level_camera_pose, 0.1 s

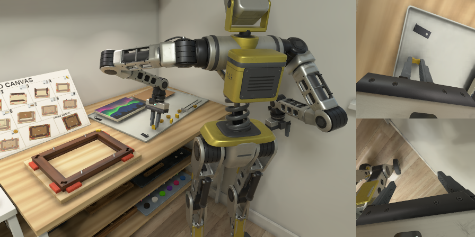R 533 652 1076, 20 98 3, 93 -20 32, 110. L -98 604 1091, -13 97 -22, -86 0 52, 19. Base. Camera 637, 2 46 89, 100 -4 0
R633663519520598503593480532110 L475651523487597478414500552019 B500500500

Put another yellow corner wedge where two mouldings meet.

L475650523487597478414500552000
